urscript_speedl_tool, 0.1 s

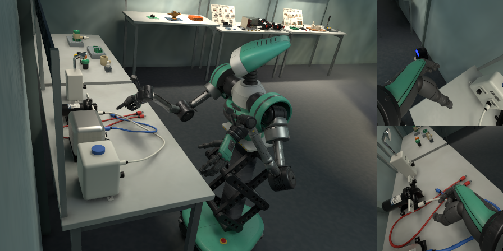R -256 781 1570, -78 63 -5, 14 24 96, 19, tips 15 23 125, 16 70 125, 7 44 74, -10 40 66, -21 39 60. L 143 691 1041, -79 61 11, -7 -26 96, 96, tips 15 12 123, 21 -106 124, 4 -106 125, -13 -107 122, -28 -104 102. Base. Camera 918, 6 47 88, 99 -13 0

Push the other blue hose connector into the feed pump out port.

speedl(in_tool([0.024, 0.186, 0.027, -0.23, -0.24, 0.64]), a=5) # right
rq_move(205) # right
set_thumb([0.000, 0.000, 0.000]) # right
set_index([0.000, 0.000, 0.000]) # right
set_middle([0.000, 0.000, 0.000]) # right
set_ring([0.000, 0.000, 0.000]) # right
set_little([0.000, 0.000, 0.000]) # right
speedl(in_tool([0.000, 0.000, 0.000, 0.00, 0.00, 0.00]), a=5) # left
rq_move(0) # left
set_thumb([0.000, 0.000, 0.000]) # left
set_index([0.000, 0.000, 0.000]) # left
set_middle([0.000, 0.000, 0.000]) # left
set_ring([0.000, 0.000, 0.000]) # left
set_little([0.000, 0.000, 0.000]) # left
set_base([0.000, 0.000, 0.00])
